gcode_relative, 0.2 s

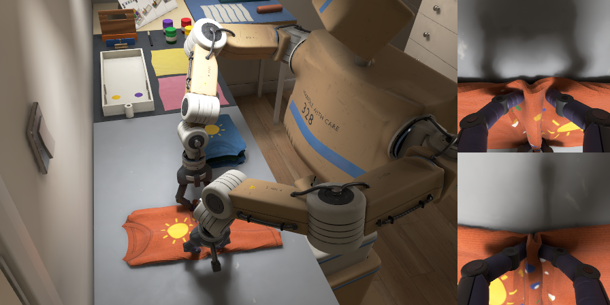R 427 -68 776, 2 11 -99, -99 17 -1, 4, tips 0 -12 144, 0 9 143. L 452 73 778, -5 -34 -94, 99 -17 1, 25, tips 0 22 146, 0 -20 146. Base. Camera 664 611 1584, -33 -69 -65, -91 41 4

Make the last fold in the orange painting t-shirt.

T1 G91 G1 X0.1 Y0.0 Z-0.4 A0.0 B0.0 C0.0 S3.5
T1 M100 (thumb) 0.0 -3.1 1.8
T1 M100 (index) 0.0 5.1 2.4
T2 G91 G1 X0.1 Y0.0 Z0.4 A0.0 B0.0 C0.0 S34.0
T2 M100 (thumb) 0.0 -2.1 -0.1
T2 M100 (index) 0.0 1.4 0.3
